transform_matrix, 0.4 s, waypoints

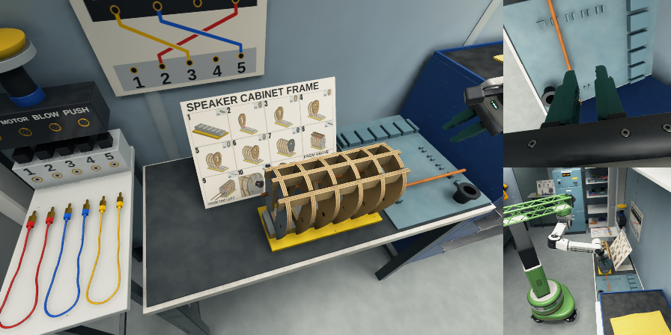R 479 -472 255, 29 -19 -94, 83 -45 34, 22. Base. Head -44 50. Camera 497 141 623, 46 -45 -77, -69 -72 0
matrix: 0.484 0.826 0.289 0.479 0.875 -0.446 -0.188 -0.472 -0.026 0.344 -0.939 0.255; gripper: 0.022
base: 0.000 0.000 0.000
head: -0.768 0.874

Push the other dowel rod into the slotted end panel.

matrix: 0.475 0.824 0.308 0.468 0.880 -0.446 -0.165 -0.486 0.001 0.349 -0.937 0.167
